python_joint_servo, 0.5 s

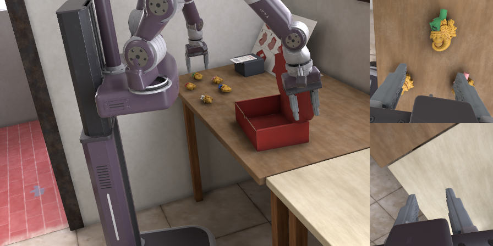R joints 21 30 19 91 4 33 -110, 487 -340 221, 13 -1 -99, 99 -7 13, 45. L joints 61 38 45 68 -13 24 50, 263 588 83, -3 14 -99, 99 15 0, 76. Torso joints 771. Base. Camera 122 -1425 754, 2 90 -43, 99 -8 -11
right.servo_j([0.363, 0.525, 0.337, 1.583, 0.078, 0.569, -1.923])
right.gripper.move(0.045)
left.servo_j([1.057, 0.660, 0.791, 1.179, -0.226, 0.411, 0.872])
left.gripper.move(0.076)
torso.move(0.771)
base.move(0.000, 0.000, 0.000)

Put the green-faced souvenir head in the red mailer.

right.servo_j([0.364, 0.527, 0.337, 1.582, 0.078, 0.569, -1.924])
left.servo_j([1.118, 0.884, 0.643, 0.938, -0.232, 0.581, 1.000])
